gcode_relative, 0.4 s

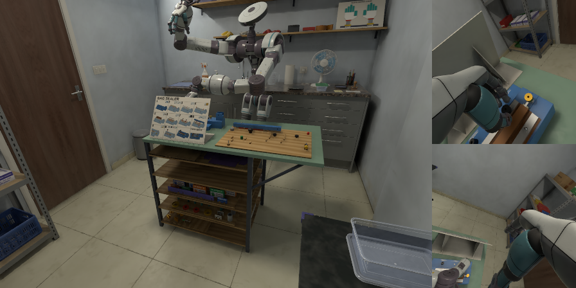R 649 -220 1495, 0 0 -100, 100 0 0, 119, tips 21 -14 152, 30 130 154, 6 130 155. L 700 -172 920, -1 -1 -100, -100 9 1, 23, tips 21 -36 153, 34 -80 154, 8 -80 154. Base. Camera 1834 1044 1395, -70 -58 -41, -63 78 -4

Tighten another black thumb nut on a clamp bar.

T2 G91 G1 X-0.4 Y-1.4 Z-1.3 A-0.1 B-0.6 C37.6 S23.7
